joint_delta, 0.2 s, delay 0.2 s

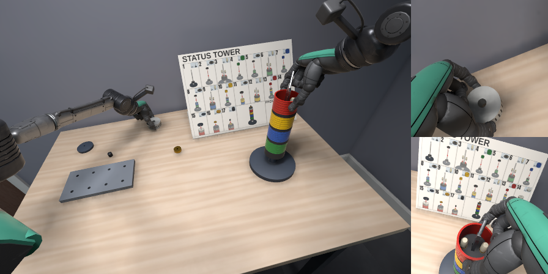R joints 89 25 -64 82 77 -66 35, 600 42 1004, -18 37 -91, 90 43 0, 36, tips 15 11 125, 15 80 125, 6 45 65, -10 42 58, -22 41 52. L joints 75 66 -80 63 69 -35 54, 636 532 781, 20 -23 -95, -77 -64 -1, 34, tips 15 -13 124, 15 -81 125, 6 -44 65, -10 -40 59, -21 -40 53. Torso joints 201. Base. Head 25 33. Camera 158 37 1255, 66 35 -67, 41 -91 -7

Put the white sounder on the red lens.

R498504500505499501501504t501497500i500503500m500500500r500499500l501499500 L500500500501500500500485t500493499i500507499m500500500r499498499l500499499 B500500500
